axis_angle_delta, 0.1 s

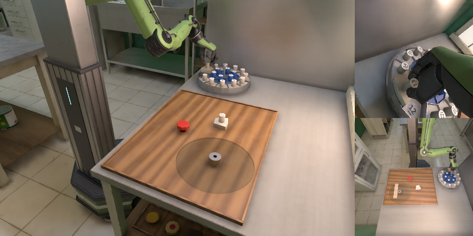R 395 -406 83, -1 -1 -100, 54 -84 0, 16, tips 14 32 124, 24 62 125, 6 63 125, -11 43 55. Base. Camera -712 -981 568, 68 47 -56, 57 -82 -1

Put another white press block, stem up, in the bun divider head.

position: 0.0 -0.1 -1.3; rotation: 1.00 0.03 0.00 1.0; gripper: 0.1; thumb: 0.1 1.0 -0.3; index: -0.1 -0.5 -0.2; middle: 0.0 -0.5 -0.2; ring: 0.0 0.0 0.0
base: 0.0 0.0 0.0
